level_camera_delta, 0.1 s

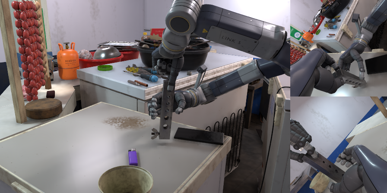R 62 289 742, -22 7 -97, -97 -10 21, 54, tips 15 12 124, 21 81 126, 4 82 126, -13 82 121, -28 83 109. L 68 213 728, -9 99 9, 8 9 -99, 3, tips 15 -33 124, 16 -57 126, 7 -45 62, -10 -42 56, -22 -42 51. Camera 402, 0 32 95, 100 0 0

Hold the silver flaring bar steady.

R500500500500500500499t500500500i499500500m500500500r500500500l500500500 L500498501504466497497t504465483i507535480m500500500r499501501l501500500
